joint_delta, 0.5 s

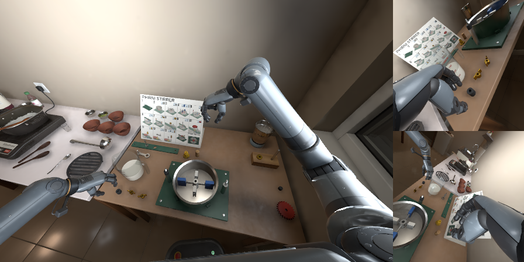R joints 40 43 -18 120 75 -91 -6, 529 -99 353, 0 0 -100, 43 90 0, 19, tips 17 29 124, 25 65 125, 6 65 125, -13 40 67. L joints -29 69 1 114 93 -41 -48, 396 395 68, 5 -5 -100, -71 70 -7, 40, tips 16 -19 124, 26 -75 125, 6 -75 125, -13 -40 66. Torso joints 705. Base. Head -4 46. Camera 131 -5 701, 69 -5 -72, -7 -100 0

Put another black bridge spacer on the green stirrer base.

R500500501501500500500501t500500499i500500500m500500500r500500500 L456496521523498511489501t500500500i500500500m500499500r500500500 B500500500
